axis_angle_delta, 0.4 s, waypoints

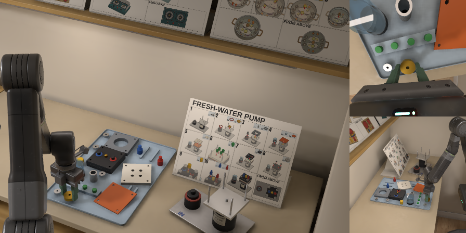R 438 70 32, 0 0 -100, -31 -95 0, 40. Base. Camera -711 -540 1219, 81 17 -56, 23 -97 4

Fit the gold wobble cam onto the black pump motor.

position: 0.6 -13.8 7.0; rotation: 0.21 -0.94 -0.28 0.1; gripper: 2.6
base: 0.0 0.0 0.0
